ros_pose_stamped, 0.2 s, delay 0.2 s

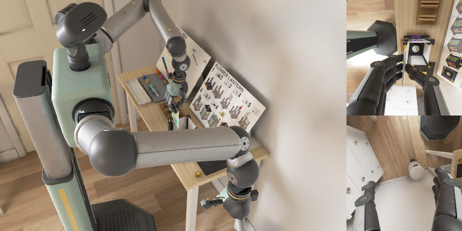R 413 -532 354, 0 0 -100, 0 100 0, 126, tips 0 -75 145, 23 74 147, 0 74 147, -23 74 147. L 411 120 247, -10 0 -99, 99 11 -10, 0, tips 0 9 144, 23 -7 146, 0 -7 146, -23 -7 147. Base. Camera 135 -968 1209, 18 72 -67, 97 -24 0
right_pose: {position: {x: 0.4129, y: -0.5315, z: 0.3537}, orientation: {x: 0.000, y: -1.000, z: -0.001, w: 0.001}}
right_gripper: {position: 0.1261}
right_thumb: {thumb_x: 0.0000, thumb_y: -0.0753, thumb_z: 0.1451}
right_index: {index_x: 0.0230, index_y: 0.0736, index_z: 0.1467}
right_middle: {middle_x: 0.0000, middle_y: 0.0736, middle_z: 0.1467}
right_ring: {ring_x: -0.0230, ring_y: 0.0736, ring_z: 0.1467}
left_pose: {position: {x: 0.4105, y: 0.1201, z: 0.2474}, orientation: {x: -0.668, y: -0.743, z: 0.036, w: 0.038}}
left_gripper: {position: 0.0000}
left_thumb: {thumb_x: 0.0000, thumb_y: 0.0087, thumb_z: 0.1442}
left_index: {index_x: 0.0230, index_y: -0.0065, index_z: 0.1464}
left_middle: {middle_x: 0.0000, middle_y: -0.0067, middle_z: 0.1462}
left_ring: {ring_x: -0.0230, ring_y: -0.0066, ring_z: 0.1465}
base: {forward: 0.0000, left: 0.0000, turn_left: 0.000}

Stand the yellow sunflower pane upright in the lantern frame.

right_pose: {position: {x: 0.4130, y: -0.5307, z: 0.3539}, orientation: {x: 0.000, y: -1.000, z: -0.001, w: 0.001}}
left_pose: {position: {x: 0.4076, y: 0.1086, z: 0.2359}, orientation: {x: -0.627, y: -0.777, z: 0.042, w: 0.037}}
left_thumb: {thumb_x: 0.0000, thumb_y: -0.0179, thumb_z: 0.1272}
left_index: {index_x: 0.0230, index_y: 0.0093, index_z: 0.1384}
left_middle: {middle_x: 0.0000, middle_y: 0.0081, middle_z: 0.1393}
left_ring: {ring_x: -0.0230, ring_y: 0.0092, ring_z: 0.1395}
base: {forward: 0.0000, left: -0.0001, turn_left: 0.000}
